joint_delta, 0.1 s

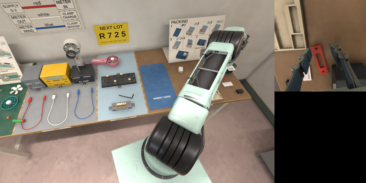R joints 53 74 -19 46 20 62 22, 372 -588 58, 1 -1 -100, 100 1 1, 52. Torso joints 431. Base. Camera -13 110 755, 52 -19 -83, -35 -94 0

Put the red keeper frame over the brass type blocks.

R518531500434497533498500 B500500500
